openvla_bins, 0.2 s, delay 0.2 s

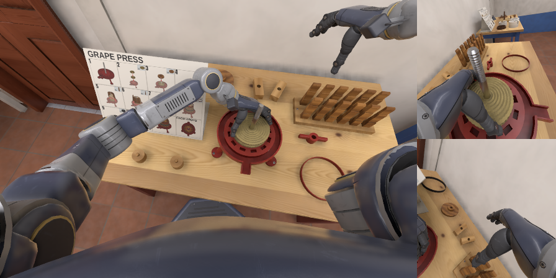R 301 -229 469, -5 26 96, -29 -93 23, 96, tips 15 -12 123, 21 106 124, 4 106 125, -13 107 122, -28 104 102. L 150 -37 628, 21 75 63, -94 34 -10, 96, tips 15 23 118, 21 -113 120, 4 -113 122, -13 -108 121, -28 -105 102. Base. Head -5 65. Camera 682, 0 -42 -91

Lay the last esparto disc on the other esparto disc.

128 128 128 128 128 128 255 128 128 128 128 128 128 128 128 128 128 128 128 128 128 128 128 128 128 128 128 128 255 128 128 128 128 128 128 128 128 128 128 128 128 128 128 128 128 128 128 128 128
